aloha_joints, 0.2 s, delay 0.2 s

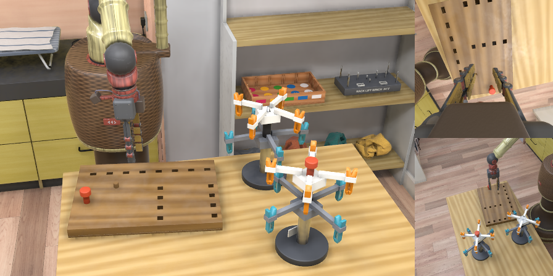R joints -9 25 25 79 3 50 -77, 669 116 193, 1 4 -100, 99 -10 0, 46. Torso joints 277. Camera 1973 252 1059, -84 5 -54, 6 100 0
[-0.162, 0.433, 0.442, 1.377, 0.050, 0.873, -1.339, 0.35, 0.277]

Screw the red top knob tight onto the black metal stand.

[-0.025, 0.485, 0.465, 1.357, 0.025, 0.829, -1.564, 0.35, 0.277]
